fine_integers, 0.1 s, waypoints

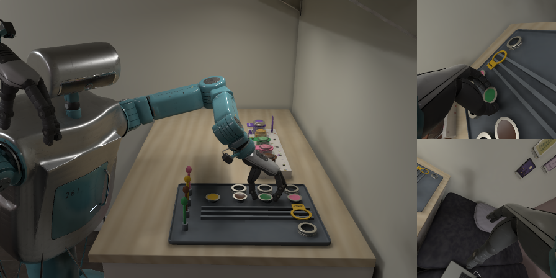R 444 -314 360, 0 0 -100, 100 0 0, 96, tips 15 -12 123, 21 106 124, 4 106 125. L 658 242 21, 2 1 -100, -91 -42 -2, 42, tips 15 -18 124, 24 -75 126, 6 -75 125. Base. Camera 984 -692 566, -45 82 -36, 88 48 0
44448,-31376,35999,22208,22217,-5,9600,1504,-1201,12308,2121,10562,12426,405,10631,12533,65794,24223,2119,-26274,16872,-203,4183,1527,-1802,12426,2391,-7463,12550,642,-7508,12539,0,0,0

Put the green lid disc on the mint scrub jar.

44451,-31378,35997,22208,22217,-5,9600,1500,-1198,12308,2123,10560,12426,403,10630,12534,65803,24221,2205,-26298,16802,-129,2141,1533,-2248,12425,2389,-6923,12549,640,-6952,12536,7,-48,-5
